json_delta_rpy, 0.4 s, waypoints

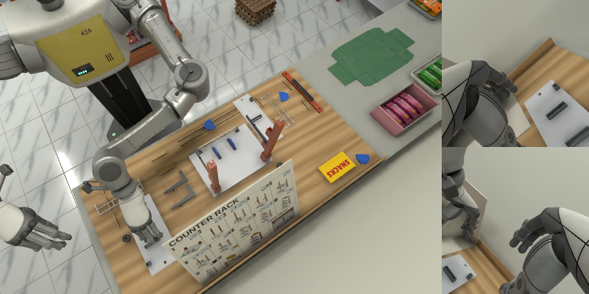R 659 -286 1058, 42 21 -89, 80 39 47, 57, tips 13 14 134, 26 87 136, 6 88 136, -11 44 72. L 730 -105 943, 8 3 -100, -99 13 -7, 95, tips 10 4 134, 25 -107 136, 6 -107 135, -11 -107 131. Base. Camera 920 67 1701, -33 19 -92, 54 84 -2

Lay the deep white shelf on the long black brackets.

{"right": {"position": {"x": 0.1, "y": 0.0, "z": 0.2}, "thumb": {"thumb_x": -0.3, "thumb_y": 0.5, "thumb_z": 0.0}, "index": {"index_x": 0.0, "index_y": 0.2, "index_z": 0.0}, "middle": {"middle_x": 0.2, "middle_y": 0.8, "middle_z": 0.0}, "ring": {"ring_x": 0.0, "ring_y": -0.3, "ring_z": -0.7}}, "left": {"position": {"x": 7.8, "y": -49.6, "z": -84.8}, "rotation": {"roll": -1.2, "pitch": 6.6, "yaw": 6.4}, "thumb": {"thumb_x": -0.5, "thumb_y": 0.2, "thumb_z": -0.1}, "index": {"index_x": 0.0, "index_y": 0.1, "index_z": 0.0}, "middle": {"middle_x": 0.0, "middle_y": -0.1, "middle_z": 0.0}, "ring": {"ring_x": 0.0, "ring_y": 0.2, "ring_z": 0.0}}}
